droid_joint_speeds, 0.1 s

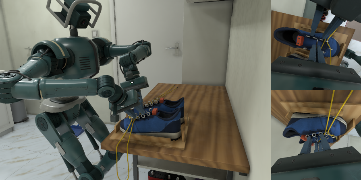R joints 67 69 -73 105 -67 51 97, 480 -209 120, 25 68 -69, -90 -11 -43, 30. L joints 94 -5 -95 81 -105 72 6, 470 -159 129, 33 -21 -92, -94 -15 -31, 4. Torso joints 309. Base. Camera 795 -931 435, -39 88 -27, 92 40 -3

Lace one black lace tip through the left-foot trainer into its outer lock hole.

[0.07, -0.13, -0.02, -0.20, 0.00, 0.20, 0.06, 0.72, 0.02, 0.01, -0.08, 0.04, -0.16, -0.06, 0.00, 1.00, 0.000, 0.000, 0.000, 0.00]
